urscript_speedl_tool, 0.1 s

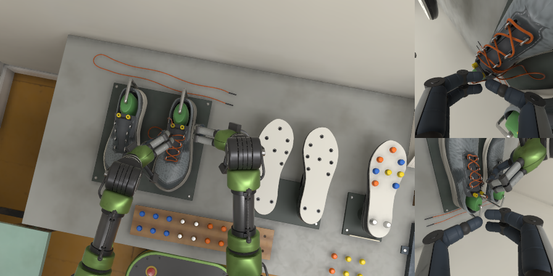R -33 1238 186, -67 66 33, -72 -69 -9, 3, tips 0 -11 130, 12 10 131, -12 9 131. L -137 1321 185, 59 53 61, -65 76 -3, 3, tips 0 11 129, 12 -10 130, -12 -9 130. Base. Camera 1452, -1 99 13, 100 1 0

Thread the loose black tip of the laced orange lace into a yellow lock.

speedl(in_tool([0.000, 0.000, 0.000, 0.00, 0.00, 0.00]), a=5) # right
rq_move(249) # right
set_thumb([0.000, 0.000, 0.000]) # right
set_index([0.000, 0.000, 0.000]) # right
set_middle([0.000, 0.000, 0.000]) # right
speedl(in_tool([-0.002, -0.015, 0.004, -0.17, 0.45, 1.53]), a=5) # left
rq_move(249) # left
set_thumb([0.000, 0.000, 0.000]) # left
set_index([0.000, 0.000, 0.000]) # left
set_middle([0.000, 0.000, 0.000]) # left
set_base([0.000, 0.000, 0.00])
